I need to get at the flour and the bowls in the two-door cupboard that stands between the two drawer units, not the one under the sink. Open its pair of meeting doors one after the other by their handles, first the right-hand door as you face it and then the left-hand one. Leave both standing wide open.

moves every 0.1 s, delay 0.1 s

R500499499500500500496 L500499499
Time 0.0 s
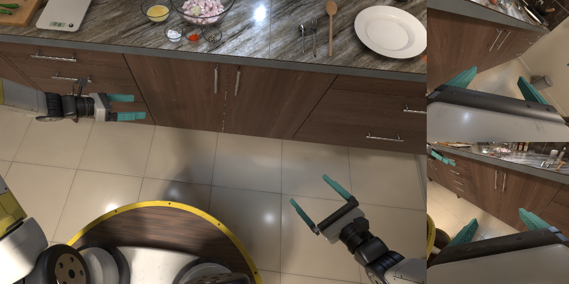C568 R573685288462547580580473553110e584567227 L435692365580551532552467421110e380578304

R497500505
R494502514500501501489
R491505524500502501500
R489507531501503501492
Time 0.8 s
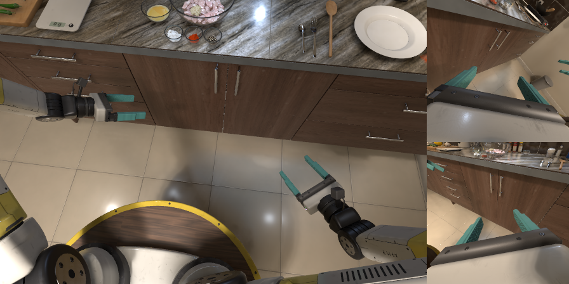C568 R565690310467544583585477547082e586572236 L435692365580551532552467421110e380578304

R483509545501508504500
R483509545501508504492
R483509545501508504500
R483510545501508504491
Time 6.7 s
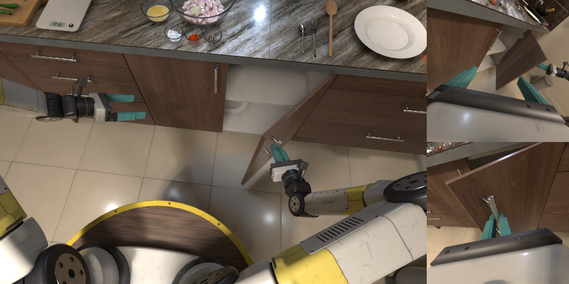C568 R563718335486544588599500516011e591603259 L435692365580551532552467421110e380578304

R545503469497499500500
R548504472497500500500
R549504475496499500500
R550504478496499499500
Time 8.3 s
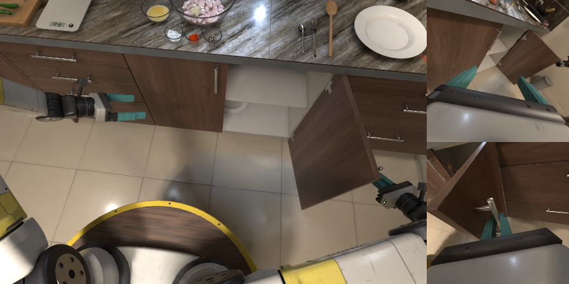C568 R645719312477556579596500528012e598620245 L435692365580551532552467421110e380578304

hold
R499504500499500500500
hold
R498504500
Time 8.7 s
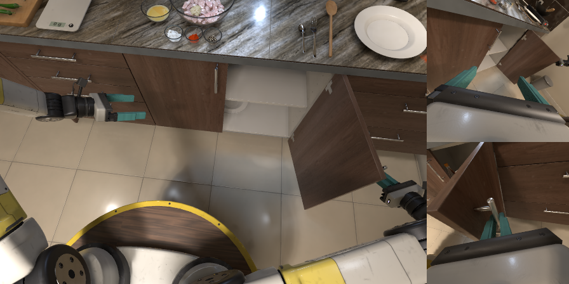C568 R647719312477556579596500528012e598623245 L435692365580551532552467421110e380578304

R499499499500500500500
hold
L499499499
hold
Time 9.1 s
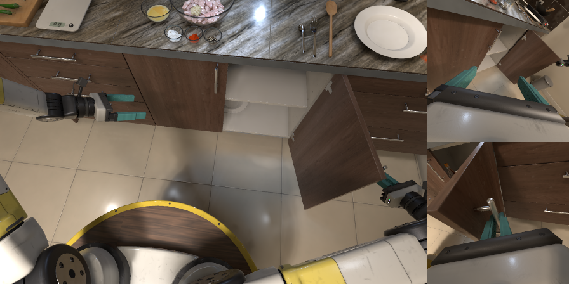C568 R648719312477556579596500528012e598622245 L435692365580551532552467421110e380578304

R499499500500500500518 L500500500500500500494
L506502505501499500500
L513504510502498500484
L522505516503496500500
R500499499 L528508520504495501472
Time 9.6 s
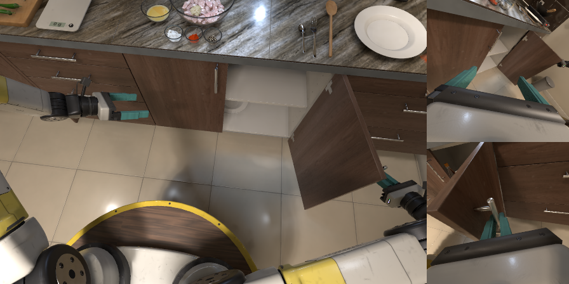C568 R647719312477556579596500528015e598622245 L438693367579551534554468422110e381580305

L534510523505493502500
L537510526507491502487
L539511525508490501500
L540512524508490501487e522521519
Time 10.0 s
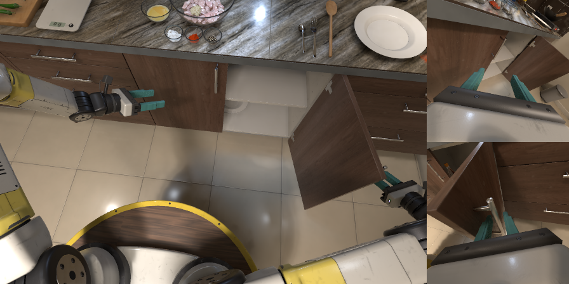C568 R648719312477556579596500528030e598623245 L453697378574549545562475425069e384586310

R500498492 L540512523508489502500
R502498484499500500500 L540512523509488502488
R505492474498500499500 L539512522509488502500
R507484468496500499500 L539513522508489503496
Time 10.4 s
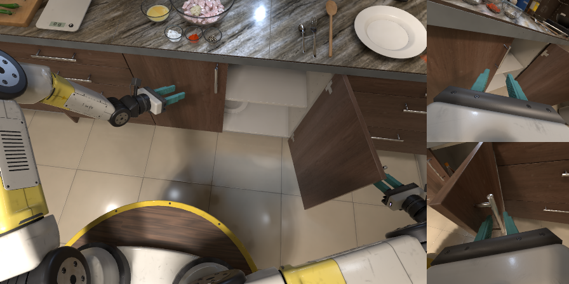C568 R648719309477557579596500528030e599622243 L471703389565544562573485434044e397595319

R507474464494500499500 L539513522508489503500
R506465465493500498500 L539513522508489502500
R501460466493500498500 L538513523507491502500
R495457469492500498523 L536514524506492501500e538534505
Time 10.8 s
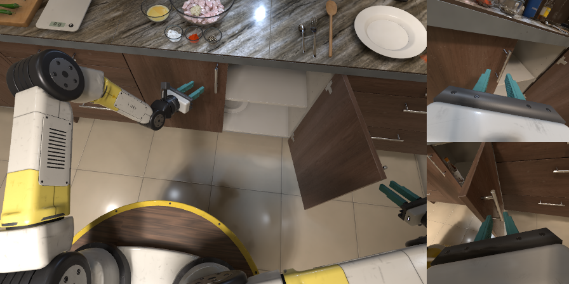C568 R652709294479564574596500527030e599608239 L488709399553538576583495445040e419604326

R488459473492499498500 L531513521504494501500e501547505
R483462476493499498540 L524512519e464565501
R478463477493499499500 L514507520501499500500e465560498
R473464476492499499500 L508504519e490536497
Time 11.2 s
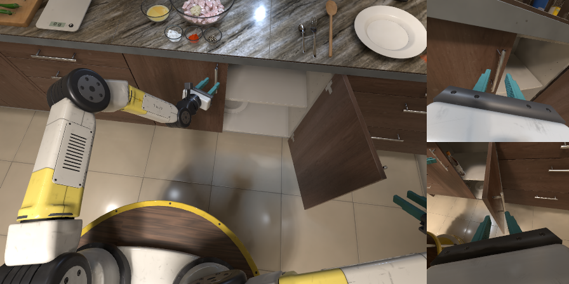C568 R648691282482572567596499527049e592586238 L503716409546535582587500451040e421625328

R471469477493500499500 L507503513
R472475480494500499500 L505502509
R476481484495499499500 L502500505
R481486488496499499500
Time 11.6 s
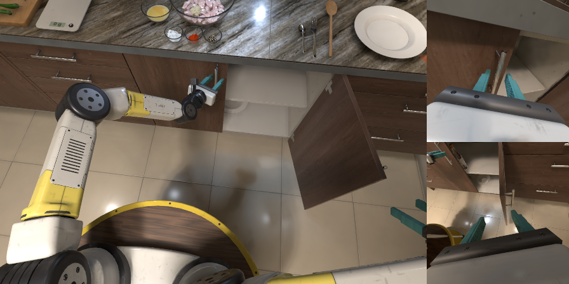C568 R638679273484578560596500527070e582566237 L507718415546535582587500451040e420634327

R488492493497499500500
R495496497
L499500500
R499499499500500500500
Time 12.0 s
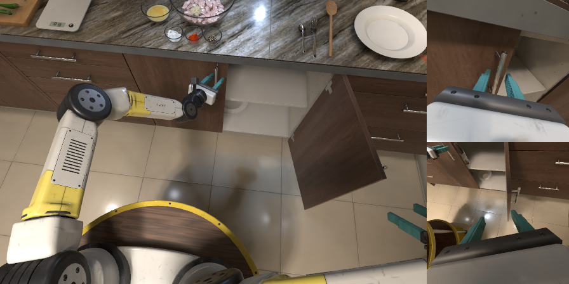C568 R631674269484582555596500528070e577560237 L507718416546535582587500451040e420635327

L499499499
hold
L499498499
R498499500
L499498499
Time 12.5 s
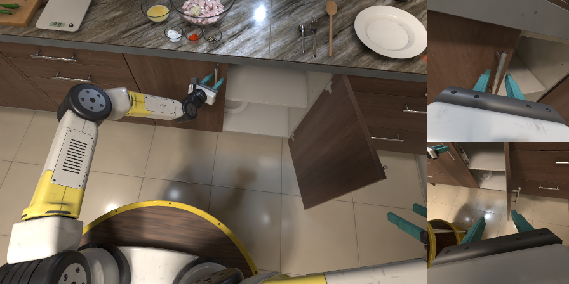C568 R631674269484582555596500528070e577560237 L507718416546534582587500451040e420635327

hold
hold
L499499499501500500460
hold
hold
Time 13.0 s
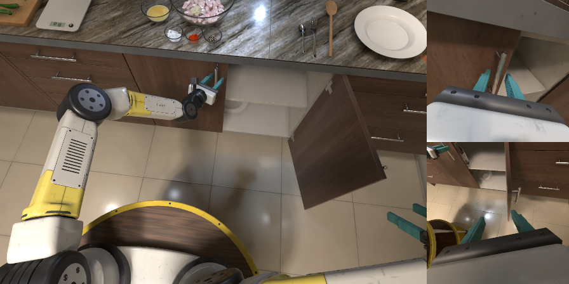C568 R631674269484582555596500528070e577560237 L507718416546534582587500451040e420635327

hold
hold
hold
hold
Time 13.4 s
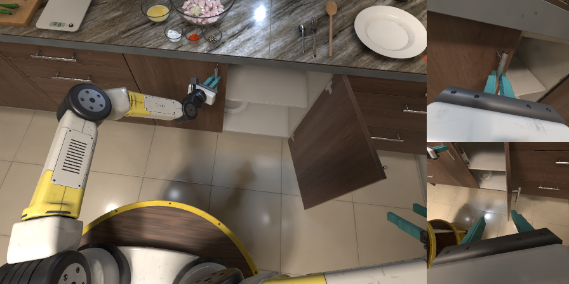C568 R631674269484582555596500528070e577560237 L506718416546534582587500451011e420635327

L499499496
L498499491
L497499485500501500500
L495499479500502500500
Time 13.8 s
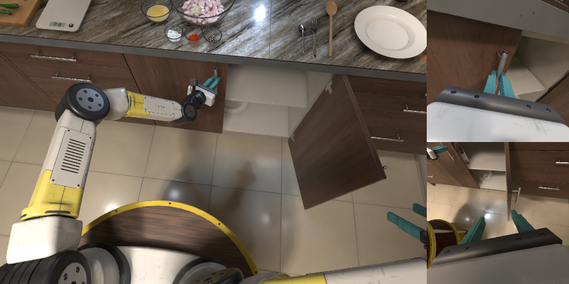C568 R631674269484582555596500528070e577560237 L506718414546534582587500451012e419634327

L492499470500504500500
L489499463499505501500
L485499457499506501500
L481500454500506500500
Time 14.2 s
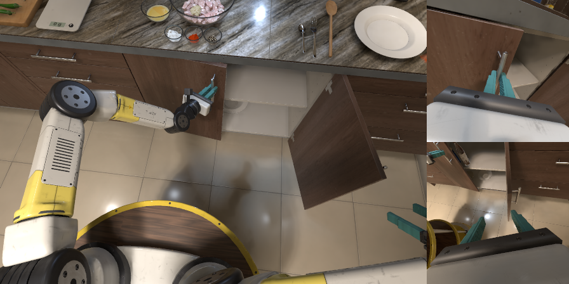C568 R631674269484582555596500528070e577560237 L502718401551535579584500446012e412631326

L478500453500507500500
L476500454499507501500
L473500455499507501500
R499499499 L471500456499507501500
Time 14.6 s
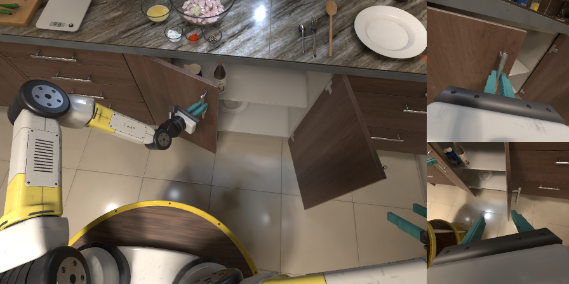C568 R631674269484582555596500528070e577560237 L491718381558535573578500438012e398627323

L468500458499507501500
L466501460499507501500
L464501462500506501500
L462501463499506501500
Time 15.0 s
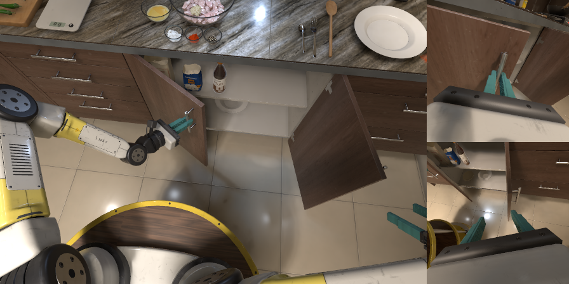C568 R631674269484582555596500528070e577560237 L476718363566536566571500430012e382622317

L460501465499507501500
L458501468499507501500
L457501470499507501500
L455502473499507501500
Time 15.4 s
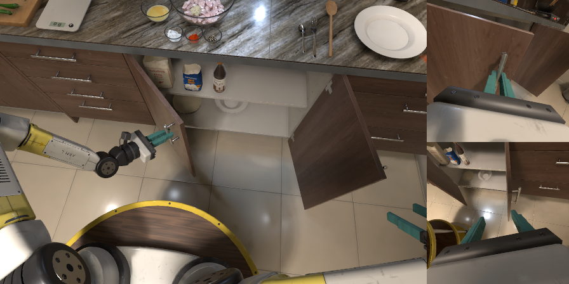C568 R631674269484582555596500528070e577560237 L458718350572537559564500423012e366618307

L454502475500507501500
L452502478499507502500
L451502481499507502500
L450502484499507502500
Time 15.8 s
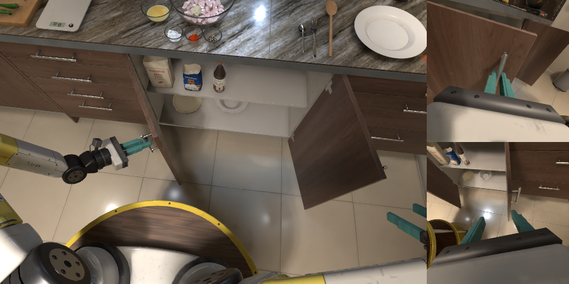C568 R631674269484582555596500528070e577560237 L437718341577538551555500416012e356611297

L449502487499507503500
L448501490500506502500
L448501494500506502500
L447501497500506502500
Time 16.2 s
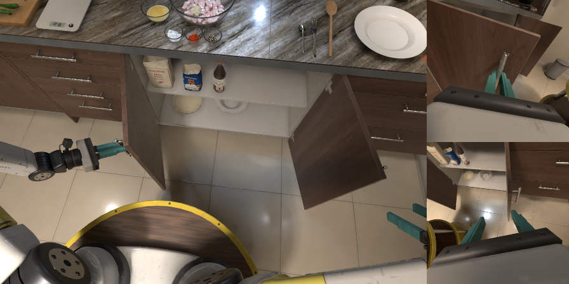C568 R631674269484582555596500528070e577560237 L414718337582540541545500411012e353605293

L447501500500506502500
L447501503500506502500
L448501507500505501500
L448500510500505501500
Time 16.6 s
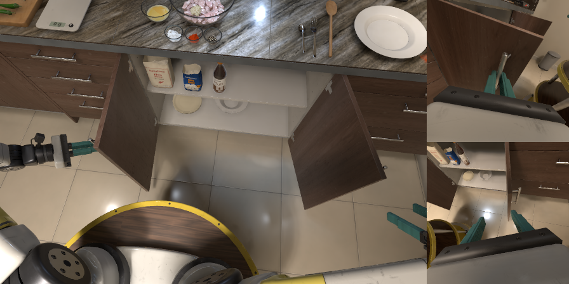C568 R631674269484582555596500528070e577560237 L395718337585541533536500407012e352606292

L452500512500505502500
L460500512500505502500
L469500511500503501500
L477500509501502501500
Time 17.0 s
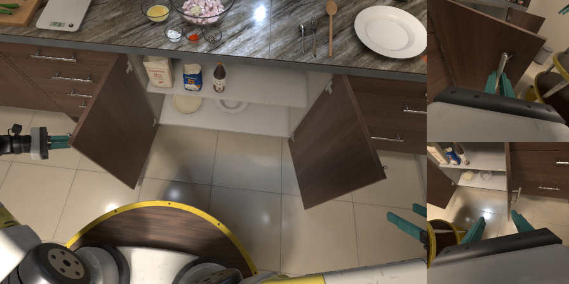C568 R631674269484582555596500528070e577560237 L373718343587543524527500404011e351616292

L486500505
hold
hold
L499500500501500500532
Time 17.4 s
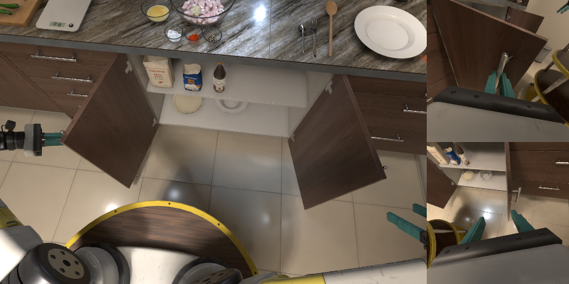C568 R631674269484582555596500528070e577560237 L368718345587543523525500403012e351621292

hold
hold
hold
hold
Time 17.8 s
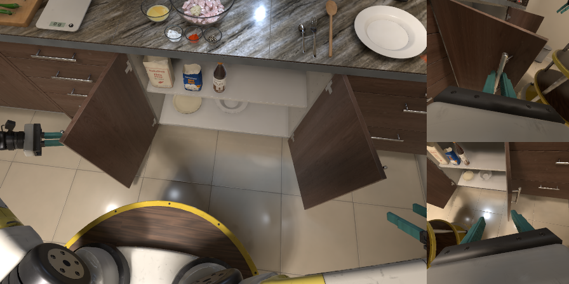C568 R631674269484582555596500528070e577560237 L368718345587543523525500403015e351621292

hold
hold
L495497498
L487495496
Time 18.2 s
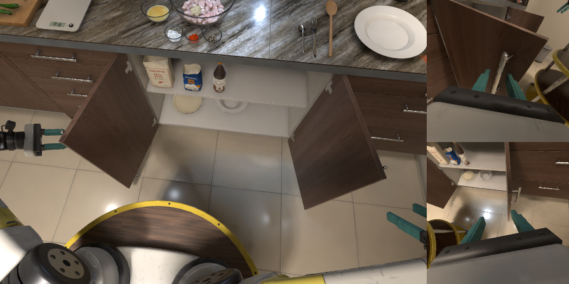C568 R631674269484582555596500528070e577560237 L368718345587543523525501403044e351622292

L478491494499499502500
L473486493498498504500
L471477493498496506500
L472468493497495508509
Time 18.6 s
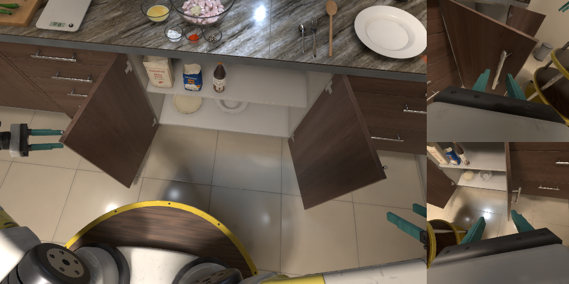C568 R631674269484582555596500528070e577560237 L358713342585547524527500404044e349619290

L476460494497495509500
L483455496497496509526
L488453498497495509500
R500500499 L492453499497495509500
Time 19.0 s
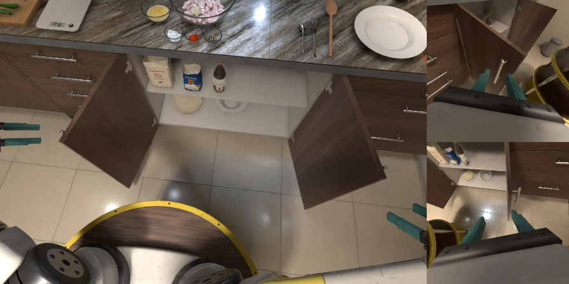C568 R631674269484582555596500528070e577560237 L348695341576559528535500406045e350598286

L494457499497496508500
L496462499497497507500
L497470499498497506500
L499478499499498504500
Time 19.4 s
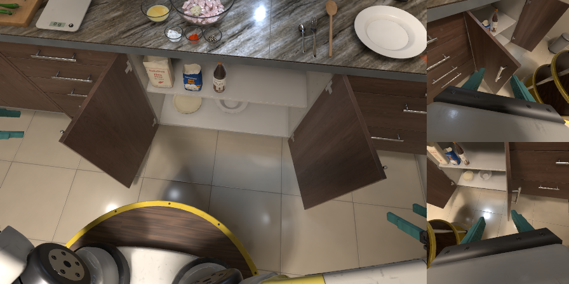C568 R631674269484582555596500528070e577560237 L346677340566569530541500409070e358577283

L500487499499499502500
L499494499
hold
L500500499
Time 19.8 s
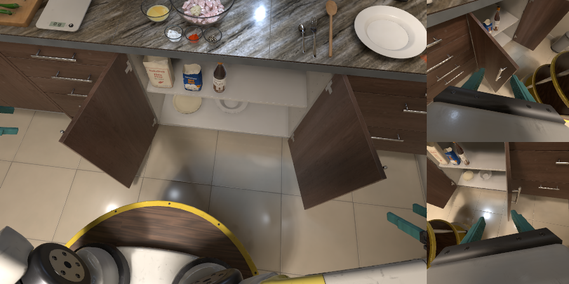C568 R631674269484582555596500528070e577560237 L345673340563571530543501410070e361571282

hold
hold
hold
hold
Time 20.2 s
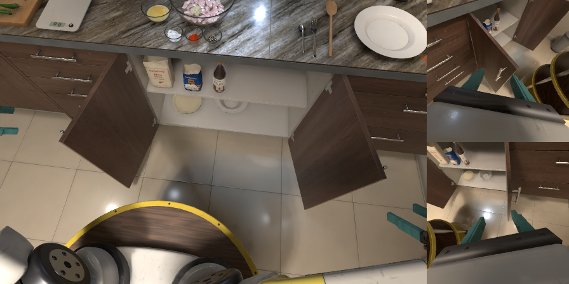C568 R631674269484582555596500528070e577560237 L345673340563571530543501410070e361571282

hold
hold
hold
hold
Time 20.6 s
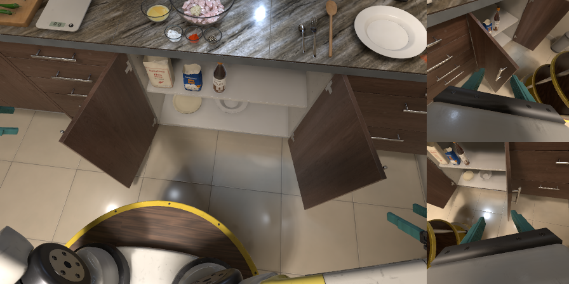C568 R631674269484582555596500528070e577560237 L345673340563571530543501410070e361571282

done
